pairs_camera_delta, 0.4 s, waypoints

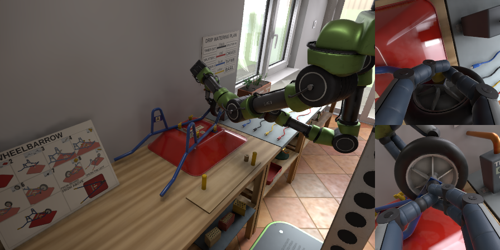R 223 -93 1336, -71 -15 69, 70 0 72, 0, tips 0 -8 140, 12 -4 142, -12 -4 142. L 148 -137 1388, 11 77 63, 88 -37 30, 1, tips 0 14 145, 12 8 140, -12 -15 146. Base. Camera 730, 1 -88 -48

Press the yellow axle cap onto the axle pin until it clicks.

R: position x=-6 y=-2 z=+5 rotation rx=-0.1 ry=+0.0 rz=-0.1 grip=+1 thumb thumb_x=+0 thumb_y=-8 thumb_z=+3 index index_x=+0 index_y=+5 index_z=+3 middle middle_x=+0 middle_y=+5 middle_z=+2 | L: position x=+5 y=+2 z=-4 rotation rx=-0.1 ry=+0.0 rz=-0.1 grip=-1 thumb thumb_x=+0 thumb_y=-22 thumb_z=-11 index index_x=+0 index_y=+5 index_z=-4 middle middle_x=+0 middle_y=+30 middle_z=-16 | base forward=+0 left=+0 turn_left=+0.0
